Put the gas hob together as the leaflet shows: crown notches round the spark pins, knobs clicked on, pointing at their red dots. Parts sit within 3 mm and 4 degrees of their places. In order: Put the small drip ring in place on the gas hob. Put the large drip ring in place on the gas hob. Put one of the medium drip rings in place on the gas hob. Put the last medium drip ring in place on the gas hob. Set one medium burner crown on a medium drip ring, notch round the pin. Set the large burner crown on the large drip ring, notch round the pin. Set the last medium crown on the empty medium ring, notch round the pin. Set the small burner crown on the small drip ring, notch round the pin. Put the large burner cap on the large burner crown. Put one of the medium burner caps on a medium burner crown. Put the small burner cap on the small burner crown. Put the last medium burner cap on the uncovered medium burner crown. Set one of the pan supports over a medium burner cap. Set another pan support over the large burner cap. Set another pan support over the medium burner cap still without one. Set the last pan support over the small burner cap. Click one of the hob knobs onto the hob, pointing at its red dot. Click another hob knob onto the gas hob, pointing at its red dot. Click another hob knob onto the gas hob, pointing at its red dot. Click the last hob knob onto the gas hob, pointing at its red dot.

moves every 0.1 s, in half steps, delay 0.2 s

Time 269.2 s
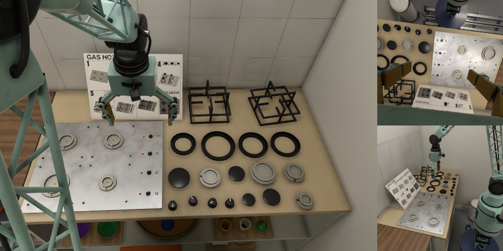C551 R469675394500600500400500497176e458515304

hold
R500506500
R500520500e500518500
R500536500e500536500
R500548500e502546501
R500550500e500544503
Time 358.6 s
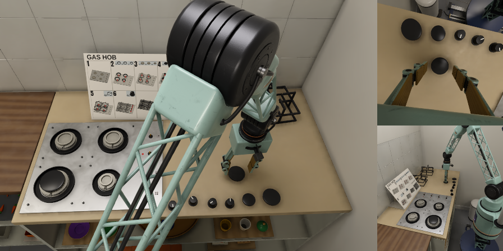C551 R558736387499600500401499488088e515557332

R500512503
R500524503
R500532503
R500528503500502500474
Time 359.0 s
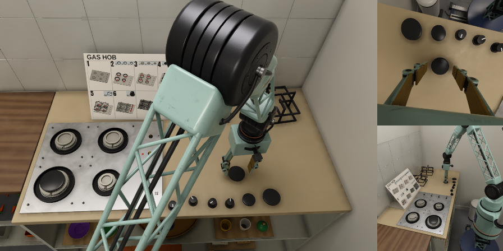C551 R558738387500600500401500488087e515557332

R502518501
R500510500500500500500
hold
hold
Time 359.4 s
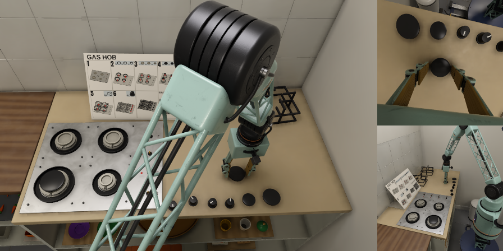C551 R559743388500600500401500489070e517560336

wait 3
R500486500
R496470502
R481448505
R458434509
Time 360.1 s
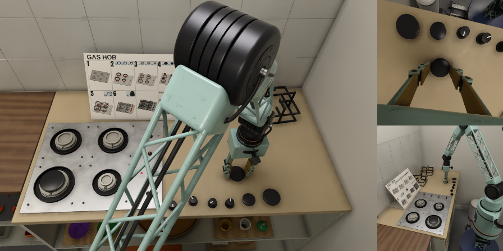C551 R558742388500600500401500489066e517560335

R423436514
R394452521
R376472527
R372484526
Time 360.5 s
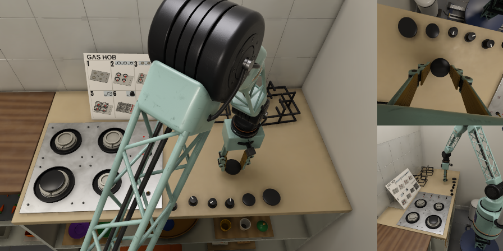C551 R550730389501600501401501489066e507552330

R372494526
R372498526
R369500526
R369500526
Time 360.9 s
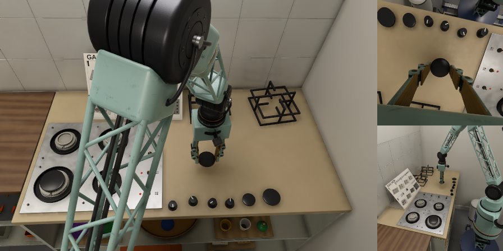C551 R523726395502600500401502489066e490547331

R369500526
R370500527
R369502526
R369502526
